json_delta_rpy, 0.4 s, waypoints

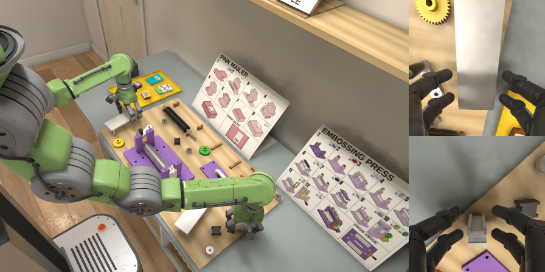R 500 -443 55, 0 0 -100, -74 67 0, 41, tips 18 -28 147, 18 28 146, -18 28 146, -18 -28 147. L 447 224 73, 0 0 -100, -12 99 0, 66, tips 19 41 146, 18 -41 146, -18 -40 146, -18 41 146. Base. Camera 119 -595 895, 47 48 -74, 78 -63 9

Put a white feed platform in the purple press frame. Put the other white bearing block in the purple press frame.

{"right": {"position": {"x": 0.0, "y": -0.4, "z": -2.5}, "rotation": {"roll": -0.2, "pitch": -0.3, "yaw": 0.3}, "grip": 0.19, "thumb": {"thumb_x": 0.0, "thumb_y": 7.8, "thumb_z": 0.0}, "index": {"index_x": 0.0, "index_y": -9.1, "index_z": 0.0}, "middle": {"middle_x": 0.0, "middle_y": -9.1, "middle_z": 0.0}, "ring": {"ring_x": 0.0, "ring_y": 6.7, "ring_z": 0.0}}, "left": {"position": {"x": -0.1, "y": -0.2, "z": -1.4}, "rotation": {"roll": 0.2, "pitch": -0.1, "yaw": 0.2}, "grip": 0.43, "thumb": {"thumb_x": 0.0, "thumb_y": -6.6, "thumb_z": 0.0}, "index": {"index_x": 0.0, "index_y": 6.1, "index_z": 0.0}, "middle": {"middle_x": 0.0, "middle_y": 6.1, "middle_z": 0.0}, "ring": {"ring_x": 0.0, "ring_y": -6.1, "ring_z": 0.0}}, "base": {"forward": 0.0, "left": -0.2, "turn_left": 0.0}}
